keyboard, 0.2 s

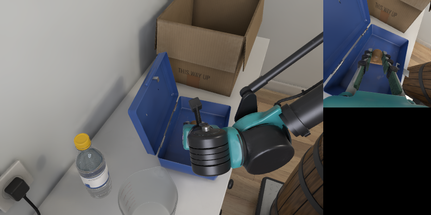R 90 567 467, 2 64 76, 100 0 -3, 29. Camera 1436, -1 72 69, 100 1 0

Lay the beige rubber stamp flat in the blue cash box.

> d1 r3 s1 k2 x29
